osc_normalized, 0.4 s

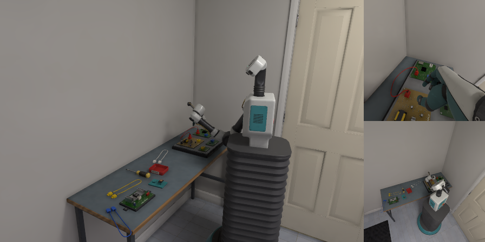R 463 -388 201, 42 -21 -88, -35 -94 6, 15, tips 15 26 124, 15 68 125, 6 43 74, -10 40 66, -22 39 59. Base. Camera 26 1603 888, 25 -92 -31, -96 -27 1

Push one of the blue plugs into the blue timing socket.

[0.000, 0.001, 0.001, 0.000, 0.000, 0.000, 0.69, 0.000, 0.000, 0.000, 0.000, 0.000, 0.000, 0.000, 0.000, 0.000, 0.000, 0.000, 0.000, 0.000, 0.000, 0.000, 0.120, 0.474, 0.041]
